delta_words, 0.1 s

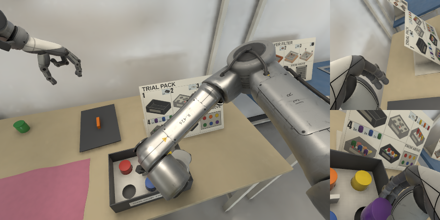R 40 560 253, 0 100 0, 40 0 92, 40, tips 14 22 134, 27 78 136, 7 79 135, -11 47 60. L -361 300 486, 0 100 0, -69 0 -72, 68, tips 12 -9 134, 26 -93 136, 6 -93 136, -11 -43 72. Base. Head -1 44. Camera 666, 0 69 72, 100 0 0

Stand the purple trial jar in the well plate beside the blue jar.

R left 1 down 8 away 2 close 15t499528492i498485497m500487496r500499500 L right 0t500500500i500500500m500500500r500500500 B500500500
